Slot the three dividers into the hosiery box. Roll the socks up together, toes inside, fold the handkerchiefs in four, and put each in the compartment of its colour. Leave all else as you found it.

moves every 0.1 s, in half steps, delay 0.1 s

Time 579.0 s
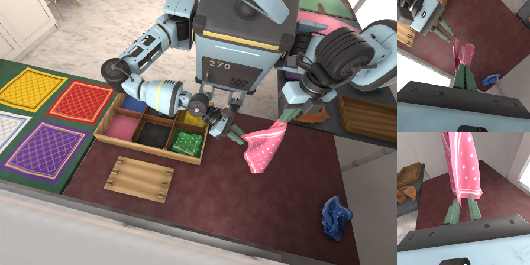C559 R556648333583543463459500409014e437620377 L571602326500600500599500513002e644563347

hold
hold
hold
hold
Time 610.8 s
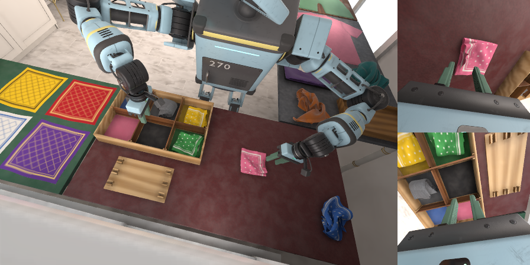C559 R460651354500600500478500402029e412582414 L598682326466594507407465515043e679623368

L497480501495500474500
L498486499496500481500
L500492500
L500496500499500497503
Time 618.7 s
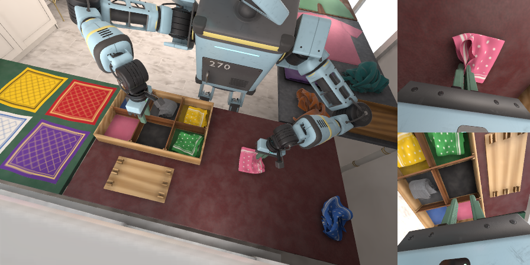C559 R459651354500600500478500402029e412582414 L586689332491600502402491520004e664633355

R472496511 L477460504
R470496512 L477458504
R470496512 L477456504
R470496512e487524527 L477456504
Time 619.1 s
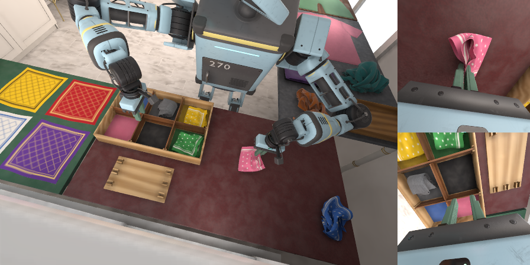C559 R454650356501600500478500402029e410584419 L582681333492600502402491520004e661631351

R470494512 L477456504
R467496513 L476456501
R470496512 L478458500
R470494510 L478456500
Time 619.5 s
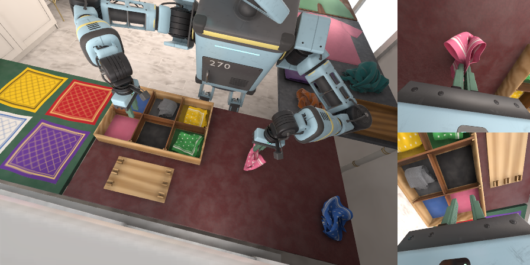C559 R447649359501600500478500402029e408588426 L577672334492600501402491520004e657629347

R470496510 L478456502
R470496512 L474458501502500501500
R470496512 L470460501
R470496512 L465466502500498500500
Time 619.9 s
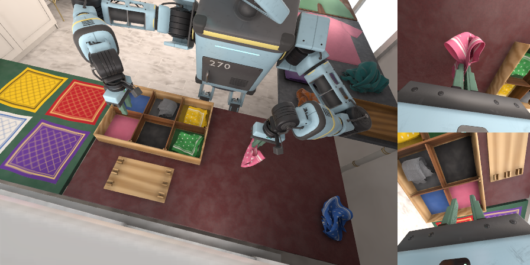C559 R441648361501600500478500402029e407591431 L572662334492600502402491520004e651626343

R470496512 L463470503500494500500e463476473
R470496512 L458476503500492500500e463466473
R468494511 L455478504500492500500e458474475
R469492509 L454478504500492500500e454484480
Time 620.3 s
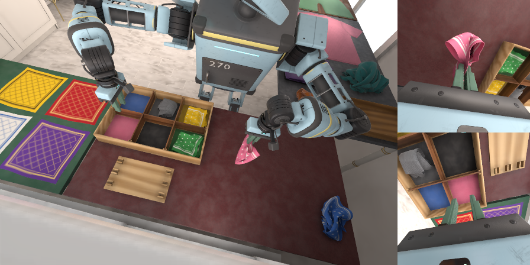C559 R433647364501600500478500402029e406594437 L563655335492600502402492516004e640620336

R472498511 L455482504500492500500e455490483
R477496510 L463484503499494502500e465486486
R482498508 L475492503500496500500e478486491
L487494501500498500500e489488496
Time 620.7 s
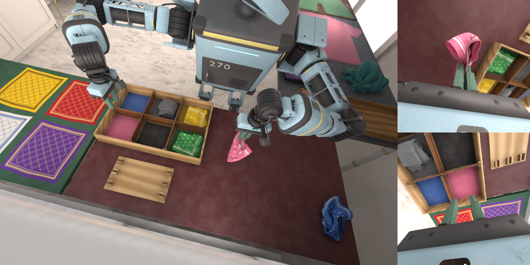C559 R428646366501600500478500402029e405596440 L555651336491600501401491511004e634618333

hold
hold
hold
hold
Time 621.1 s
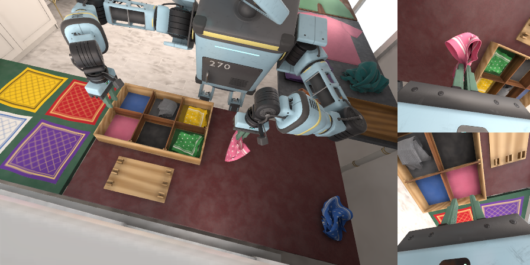C559 R427646366501600500478500402029e405596441 L553651336491600501401491510004e632616333

hold
hold
hold
hold
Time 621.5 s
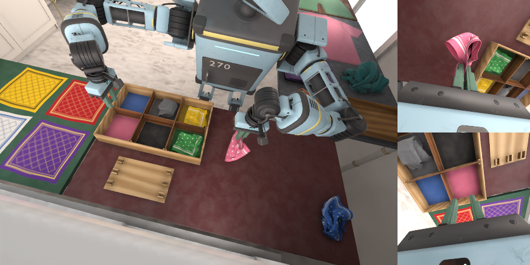C559 R427646366501600500478500402029e405596441 L553651336491600501401491510004e632616333

hold
hold
B500498499
B501493496
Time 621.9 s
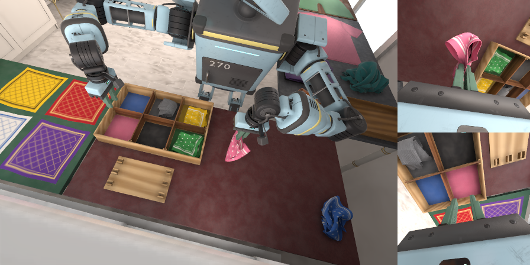C559 R427646366501600500478500402029e405596441 L553651336491600501401491510004e632616333

B501488493
B502483491
L497500501 B502479489
B502475486
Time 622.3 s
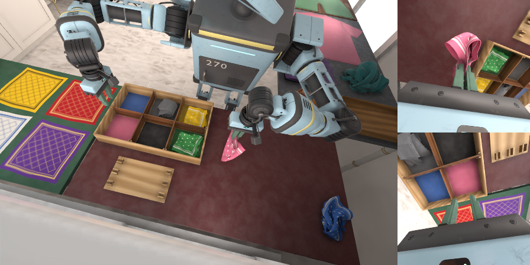C559 R421646369500600500476500403029e401596444 L547651336491600501401491512004e625616332

B503471484
B503468483
B503467482
B503465480
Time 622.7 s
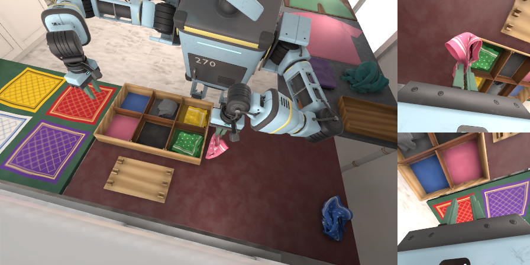C559 R406646377501600500472500404029e389596453 L530651338491600502402491517004e608616330

B503464480
B503463480
B503463480
B503464480
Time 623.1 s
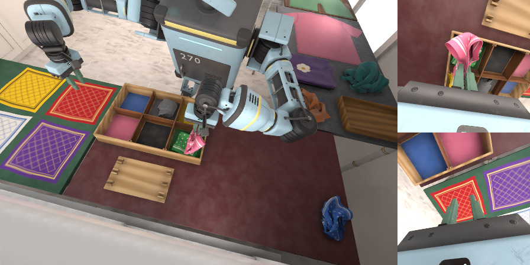C559 R386646388501600500466500406029e374596465 L508651342492600502403491523004e586616330

B503466481
B503468482
B503471484
B503474486
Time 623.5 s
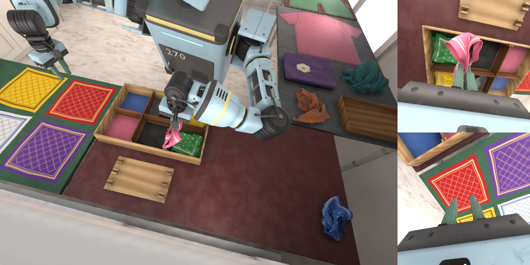C559 R369646401501600499461500408029e361596478 L487651347492600503404491528004e564616330

B502478487
B502482490
B501486492
B501491495
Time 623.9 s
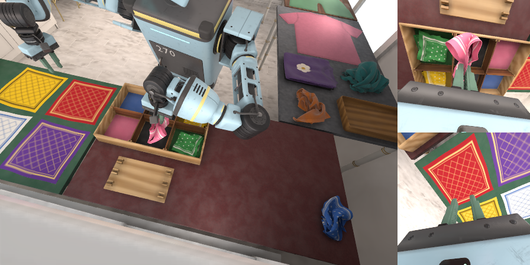C559 R357646409501600499457500410029e353596487 L473651351492600503406492532004e550616331

hold
hold
hold
hold
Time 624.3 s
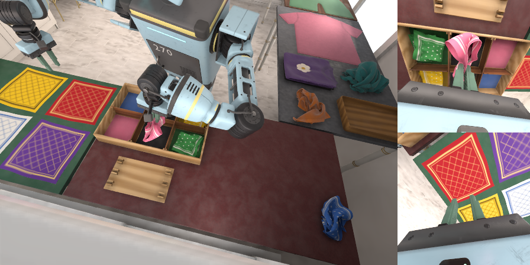C559 R354646411501600499456500410029e351596489 L470651352492600503406491533004e547616331

hold
hold
hold
L488500504
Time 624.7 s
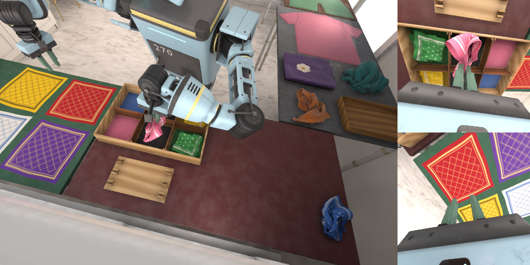C559 R355646411501600500456500410029e351596488 L470651352492600503406491533004e547616331

L470502510500498500500
L453504516499498502500
L442504518499496502500
L436504521501496503500
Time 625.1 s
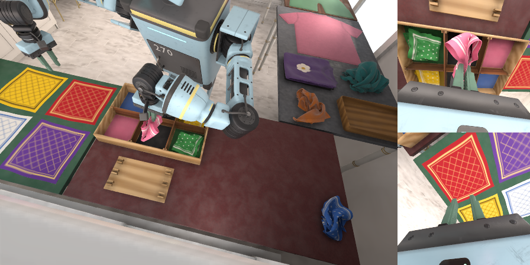C559 R355646411500600500456500410029e351596488 L465651354491600503406491532004e541617331

L438504523501496503500
L438504523
L436504521499496502500
L436504522
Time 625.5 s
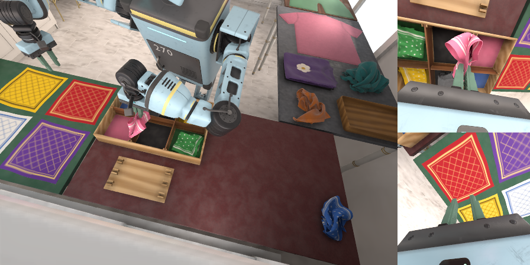C559 R355646411500600500456500410029e351596488 L451652359490599503405490529004e527617333

L436504522501496503500
L438504521500496504500
L438504521
L438504521499496502500
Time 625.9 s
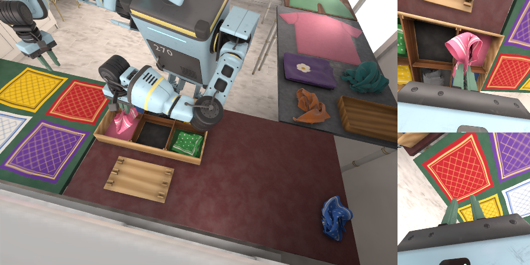C559 R355646411500600500456500410029e351596488 L435653364488599503404488526004e511617339

L436504522499496502500
L436506521499496502500
L441504520501496503500
L450502517e463490524
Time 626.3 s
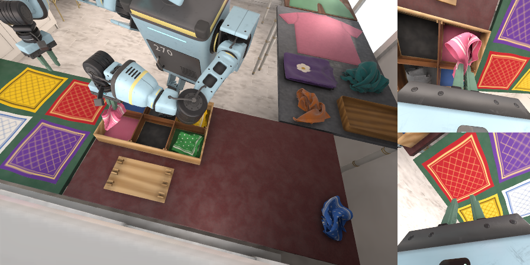C559 R355646411500600500456500410029e351596488 L423654368488599503404488523004e501616344

L463502512499498502500
L483500506
hold
hold
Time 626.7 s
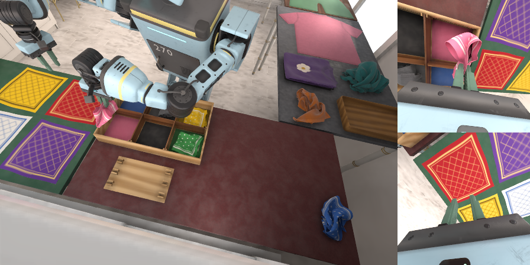C559 R355646411500600500456500410029e351596488 L415654371487599503403487522004e495615348

hold
hold
hold
hold
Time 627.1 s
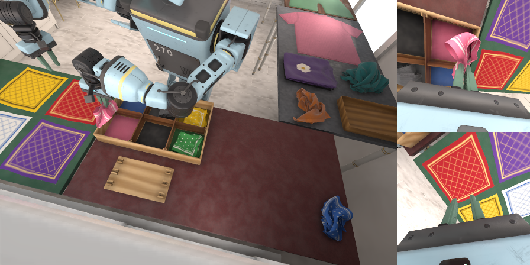C559 R355646411501600500456500410029e351596488 L415654371487599503403486522004e495615348

hold
hold
hold
L503508499
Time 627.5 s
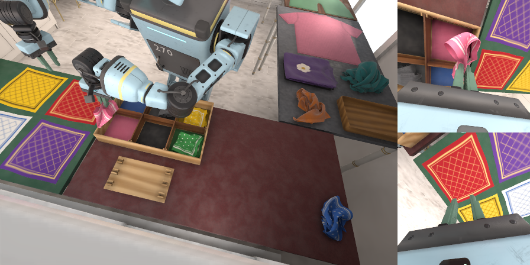C559 R355646411501600500456500410029e351596488 L415654371487599503403486522004e495615348

L505516498501500503500
L508524497
L508530495501500503500
L510532497501500503500
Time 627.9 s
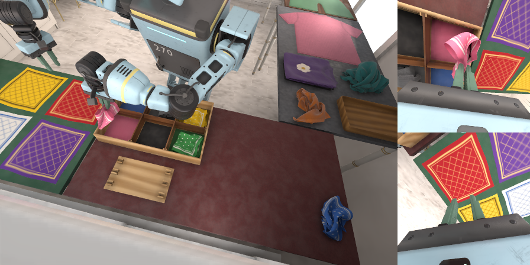C559 R355646411501600500456500410029e351596488 L416657371485599503403485521004e497617347

L510534495501500503500
L510534495501500503500
L510534497500500504500
L507534498500500504500
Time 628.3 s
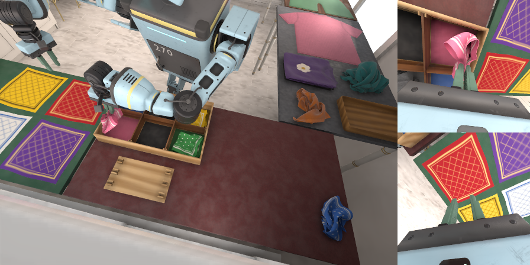C559 R355646411501600500456500410029e351596488 L418665370483599504404483521004e500622346

L504534500
L507534498500500504500
L509534499500500504500
L511532498502500505500
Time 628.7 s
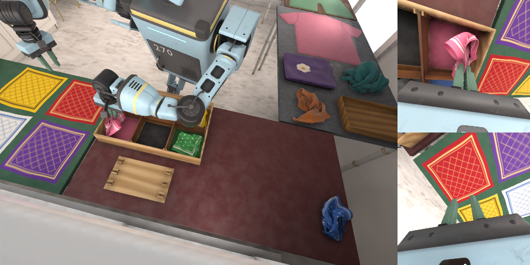C559 R355646411501600499456500410029e351596488 L420673369480598505404479521004e505628345

L513530499502500507500
L518530498502500507500
L520528499
L522528498
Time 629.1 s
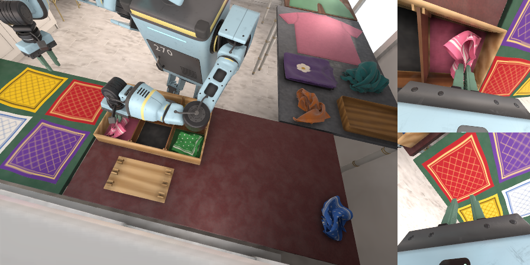C559 R355646411501600500456500410029e351596488 L422679369476597506405475521004e509632344

L525528497499500497500
L525528497498500493500
L523528496499500491500
L516530498498500489500
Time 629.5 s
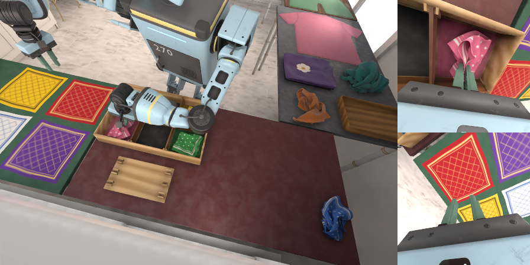C559 R355646411501600500456500410029e351596488 L428685368478597505405477521004e513635343

L508532501495502485500
L501528503497502486500
L498520499498500489500
L498510499
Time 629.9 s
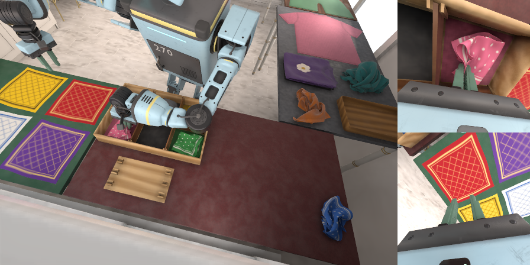C559 R355646411501600500456500410029e351596488 L430692368487599503403487522004e511636345

L500502500
hold
hold
hold
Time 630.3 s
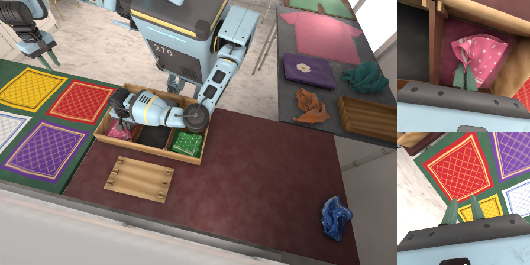C559 R355646411500600500456500410029e351596488 L430693368490599503403489522004e509636346

L504498500498500499516
L510494497
L512486496e509486488
L515480495
L515478495500498496500
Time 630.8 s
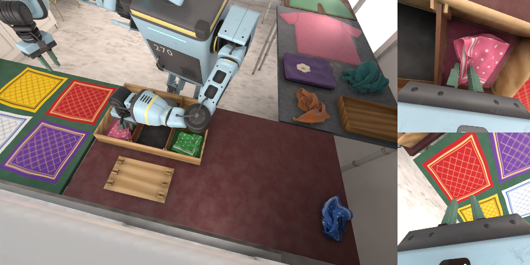C559 R355646411501600500456500410029e351596488 L431692368490599502403490522020e511635345

L514478497497498490500
L513476499497500486500
L511474498497500486500
L507474498499500491500
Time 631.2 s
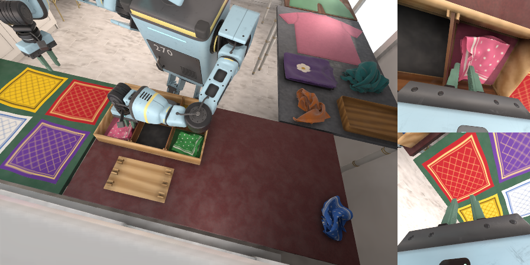C559 R355646411501600500456500410029e351596488 L435687367496600500402496521020e510632343

L504474500500500496503
L503474499
L503474499
L503474499
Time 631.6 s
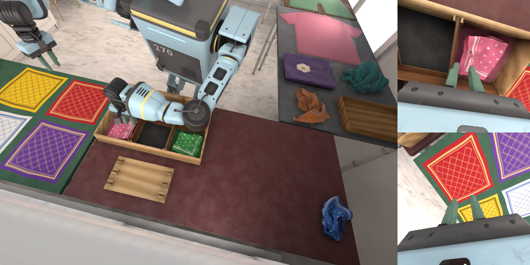C559 R355646411501600500456500410029e351596488 L436681367500600499402501521023e509628343

L502474501
L500478500
L501486498500500500503
L500492500
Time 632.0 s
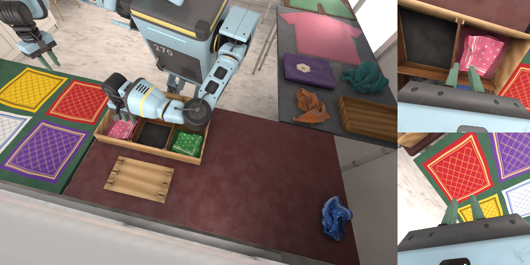C559 R355646411501600500456500410029e351596488 L436675367500600499402501521023e509625342

hold
L500500500
hold
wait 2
L492502499502500501503
